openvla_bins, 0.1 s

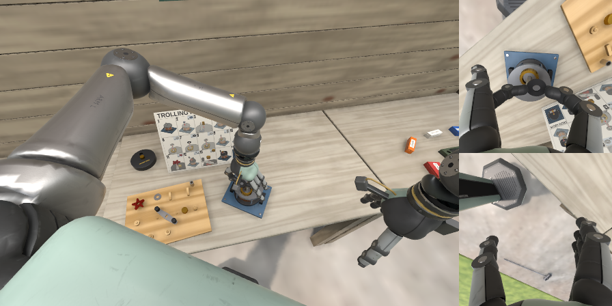R 322 174 407, 0 63 78, 58 -63 52, 126, tips 0 -75 145, 23 74 147, 0 74 147, -23 74 147. L 48 115 667, -1 64 77, -91 -33 27, 24, tips 0 23 128, 23 -87 142, 0 -19 130, -23 -83 142. Base. Head 20 51. Camera 1609, 0 -63 -78

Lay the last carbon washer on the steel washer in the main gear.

128 128 128 128 128 128 255 128 128 128 128 128 128 128 128 128 128 128 128 133 127 130 128 128 128 19 128 128 128 128 128 128 128 128 128 128 128 128 128 128 128 128 128
